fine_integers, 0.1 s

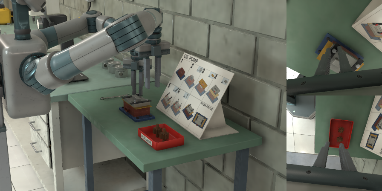R 480 -302 243, 0 0 -100, 100 0 0, 30. L 576 64 91, -1 0 -100, 70 -71 -1, 21. Camera -249 -1834 756, 39 87 -31, 91 -41 0
48043,-30166,24349,22177,22195,24,2985,57623,6437,9081,-28996,-11936,77,2107

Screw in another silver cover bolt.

48026,-30181,24351,22173,22191,14,2985,57632,6413,9128,-24973,-18972,105,2107
